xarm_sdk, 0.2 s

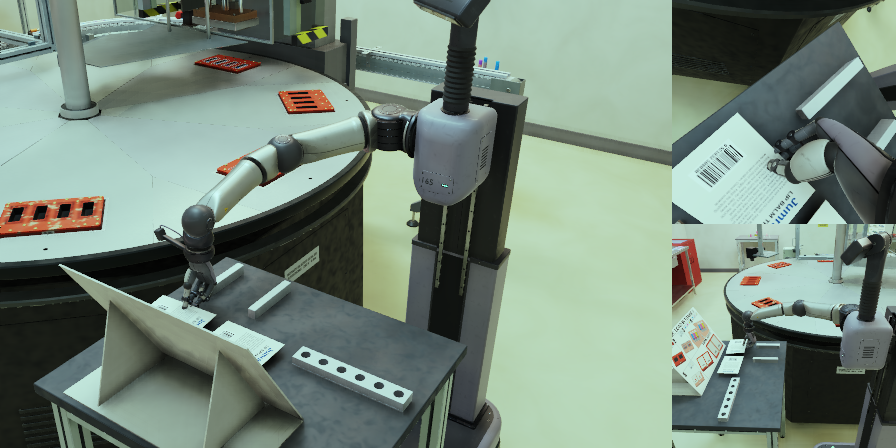R 623 -354 907, 64 0 -77, -77 1 -64, 2, tips 12 30 105, 20 45 106, 5 45 105, -8 34 51. Base. Camera 1545 567 1791, -76 -45 -47, -52 85 3
arm.set_servo_cartesian([622.7, -354.3, 906.5, -140.0, 0.2, -90.3])
arm.set_gripper_position(21)
arm.move_thumb(12.4, 30.1, 104.5)
arm.move_index(20.2, 44.9, 106.1)
arm.move_middle(5.3, 44.6, 104.6)
arm.move_ring(-8.3, 33.7, 51.3)
base.move(0.0, 0.0, 0.0)

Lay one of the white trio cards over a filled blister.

arm.set_servo_cartesian([622.6, -354.8, 907.3, -140.1, 0.2, -90.3])
arm.set_gripper_position(0)
arm.move_thumb(13.3, 37.2, 101.9)
arm.move_index(19.0, 39.5, 104.0)
arm.move_middle(5.1, 43.0, 103.6)
arm.move_ring(-8.3, 34.7, 49.7)
base.move(-0.1, -0.1, 0.0)
